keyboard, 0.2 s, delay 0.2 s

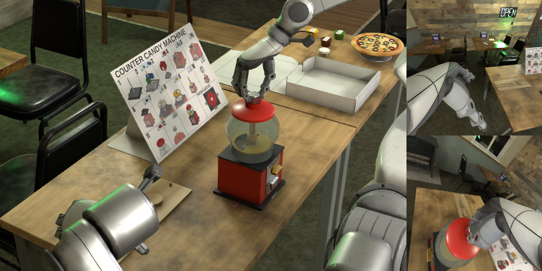R 126 794 1436, -2 100 -5, -96 -3 -28, 21, tips 16 32 134, 25 70 136, 7 69 135, -11 64 131. L -154 700 798, 22 84 50, 91 0 -40, 104, tips 9 10 133, 25 -112 135, 6 -113 135, -11 -113 131. Base. Camera 1092, 0 54 84, 100 0 0

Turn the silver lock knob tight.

R> z2 thumb -1 -19 6 index 1 15 4 middle 0 5 2 ring 0 2 0
